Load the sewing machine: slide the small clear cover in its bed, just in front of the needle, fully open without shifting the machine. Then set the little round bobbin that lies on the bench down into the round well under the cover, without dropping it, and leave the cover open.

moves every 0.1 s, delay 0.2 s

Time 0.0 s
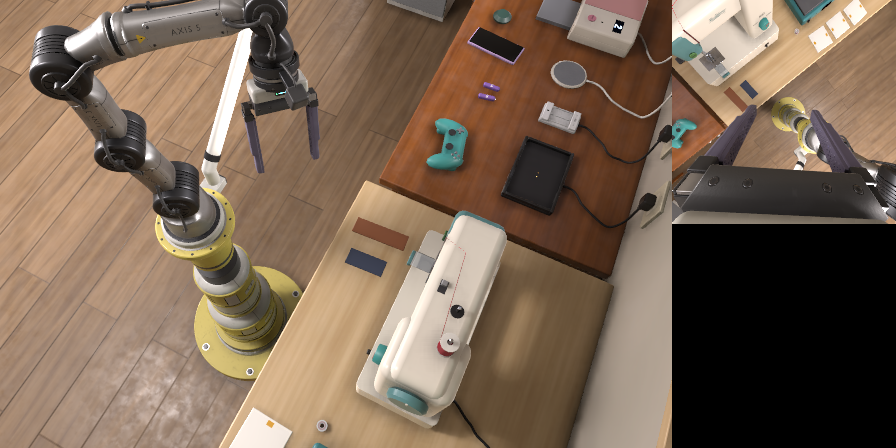C565 R479681362504594465406491466080e406638375

hold
R503504499497499499500
R507510498493497498500
R511516498489495498500
R515520497486494497500
R516522496484493496500
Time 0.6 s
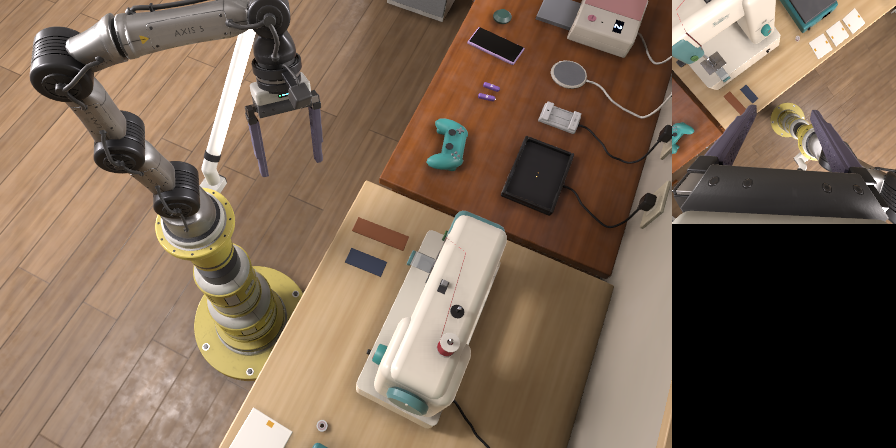C565 R481684362506591459407490464080e406638375

R517522496485492495500
R517522497486491495500
R517523498486490495500
R518524498486489495500
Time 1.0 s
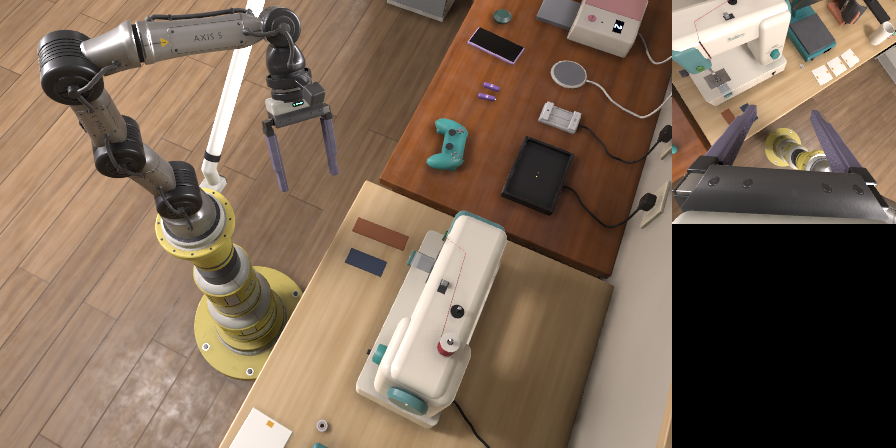C565 R488694360517579441411486457080e409638374

R519525498487488495500
R521527499489487495500
R523529499490486495500
R525534500492485496500
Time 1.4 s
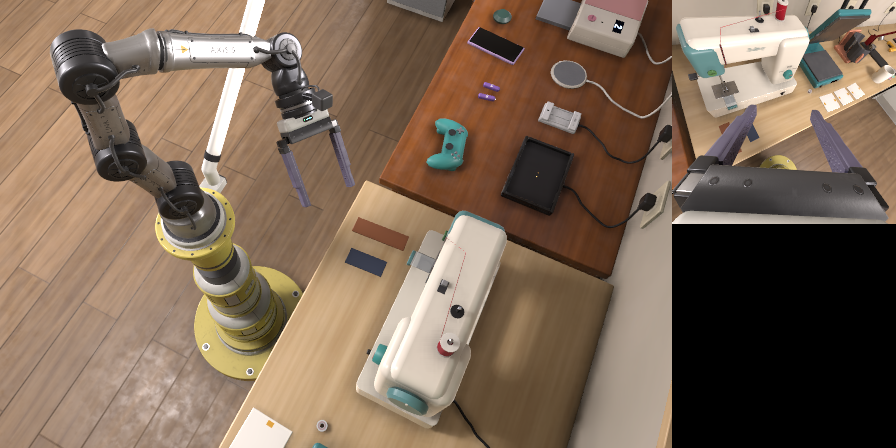C565 R497705359533563430418482445080e413639375

R527538501495484497500
R528542501499484498500
R528545502503485499500
R528546502506486500500
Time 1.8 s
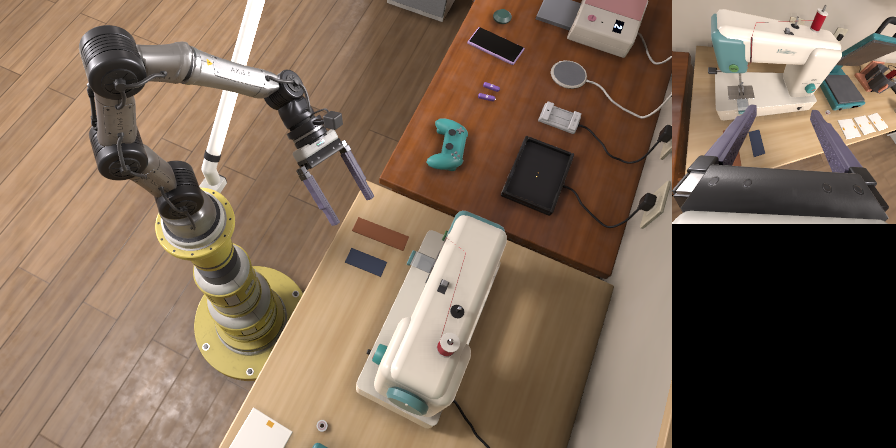C565 R508720359552554434431480430080e421640378

R528546503509488501500
R527547503512490503500
R527546503514491505500
R523540502513493505500
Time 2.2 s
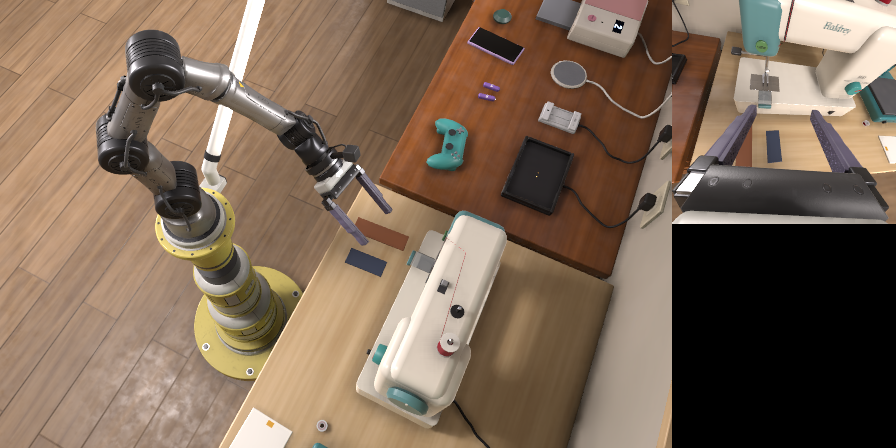C565 R520741360563560451446487417080e434645381

R518530501510495504500
R511517500507497502500
R505506499
hold
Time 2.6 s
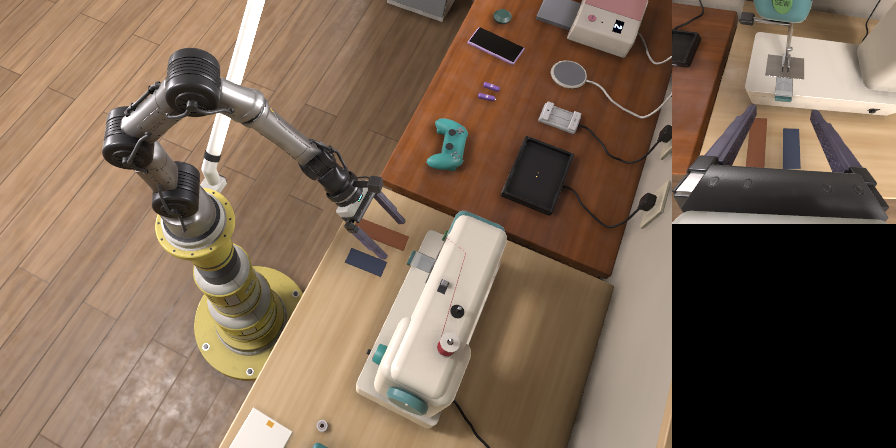C565 R529757361562572468455499411080e446652379

hold
hold
hold
hold
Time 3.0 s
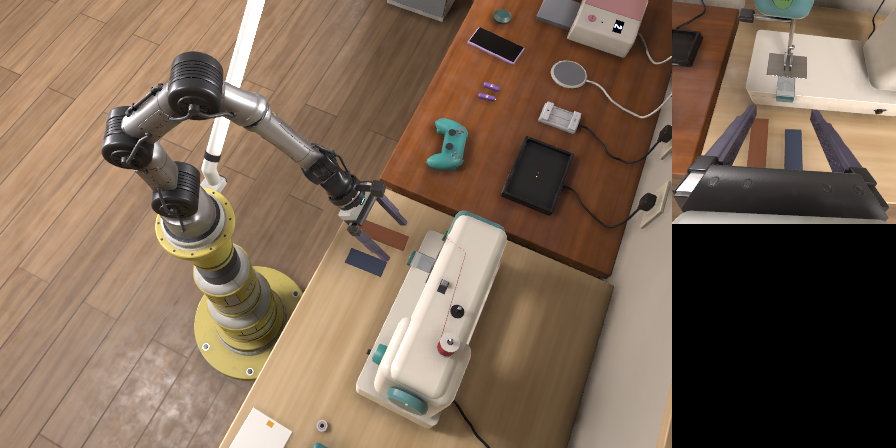C565 R529757361562572469456500410080e447653378

hold
hold
R507509496500500500482
R514518492500500500468
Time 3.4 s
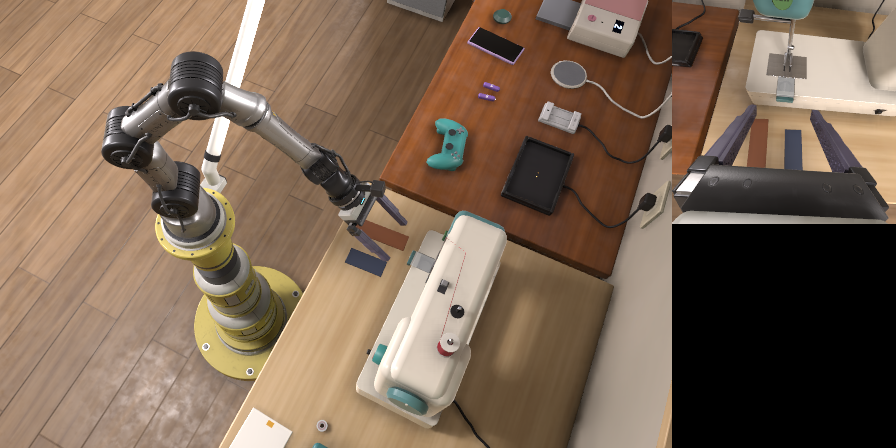C565 R529757361562572469455500410080e447653378

R516521491
R515519492
R512517493
R509513495
